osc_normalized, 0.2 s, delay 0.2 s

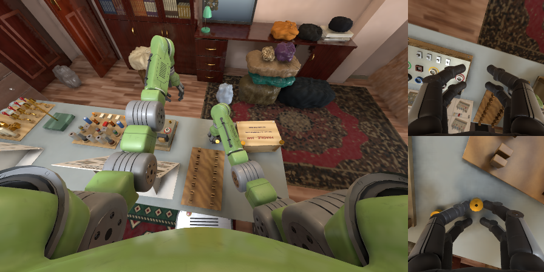R 537 -70 16, 0 0 -100, -35 94 0, 20, tips 18 -17 148, 18 19 148, -18 15 147, -18 -15 147. L 682 176 223, 0 0 -100, 13 -99 0, 38, tips 19 27 147, 18 -27 147, -18 -27 146, -18 27 146. Base. Camera 103 2 757, 52 1 -85, 2 -100 0

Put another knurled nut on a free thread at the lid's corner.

[-0.002, 0.001, 0.182, 0.000, 0.000, 0.000, 0.95, 0.000, 0.046, -0.022, 0.000, -0.073, -0.040, 0.000, -0.078, -0.040, 0.000, 0.074, -0.040, 0.000, 0.000, 0.000, 0.000, 0.000, 0.000, 0.40, 0.000, 0.000, 0.000, 0.000, 0.000, 0.000, 0.000, 0.000, 0.000, 0.000, 0.000, 0.000, 0.000, 0.000, 0.000]
